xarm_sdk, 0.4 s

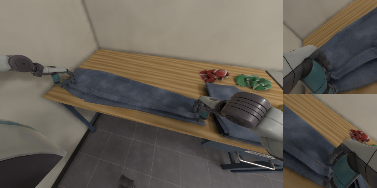R 584 -145 842, -6 -2 -100, 98 18 -7, 50, tips 21 23 153, 30 93 154, 6 93 155. L 454 730 842, 0 0 -100, -100 -4 0, 50, tips 22 -22 153, 30 -93 154, 6 -93 154. Base. Head 25 50. Camera 225 32 1319, 58 27 -77, 42 -91 0
right.set_servo_cartesian([583.7, -145.1, 842.2, -176.2, 0.2, 100.1])
right.set_gripper_position(358)
right.move_thumb(21.3, 22.8, 153.4)
right.move_index(29.8, 93.2, 154.4)
right.move_middle(5.8, 93.4, 154.5)
left.set_servo_cartesian([454.4, 730.1, 842.3, 179.9, -0.2, -87.4])
left.set_gripper_position(359)
left.move_thumb(21.7, -22.3, 153.3)
left.move_index(29.6, -93.0, 154.4)
left.move_middle(5.6, -93.0, 154.3)
base.move(0.0, 0.0, 0.0)
head.move(25.1, 50.0)

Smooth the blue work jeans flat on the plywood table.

right.set_servo_cartesian([585.1, -145.1, 841.3, -169.6, 0.0, 100.1])
right.set_gripper_position(357)
right.move_thumb(21.2, 23.0, 153.4)
right.move_index(29.9, 93.5, 154.3)
right.move_middle(5.7, 93.7, 154.3)
left.set_servo_cartesian([454.7, 730.8, 841.1, 169.9, 0.1, -84.9])
left.set_gripper_position(362)
left.move_thumb(21.8, -21.9, 152.7)
left.move_index(29.9, -93.0, 153.9)
left.move_middle(5.6, -93.5, 154.3)
base.move(0.0, -0.2, 0.0)
